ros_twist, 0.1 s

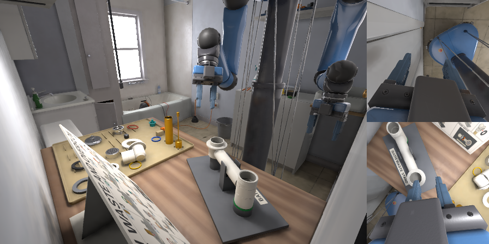R 474 -261 1097, 46 7 -88, 30 -95 8, 34. L 308 154 971, 11 -3 -99, -64 -77 -5, 70. Base. Camera 1018 -164 1268, -88 -28 -39, -30 95 -1

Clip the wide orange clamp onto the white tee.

right_twist: {linear: {x: -0.162, y: -0.200, z: 0.039}, angular: {x: 0.00, y: 0.04, z: -0.61}}
right_gripper: {position: 0.033}
left_twist: {linear: {x: 0.000, y: 0.000, z: 0.000}, angular: {x: 0.00, y: 0.00, z: 0.00}}
left_gripper: {position: 0.070}
cmd_vel: {linear: {x: 0.000, y: 0.000}, angular: {z: 0.00}}
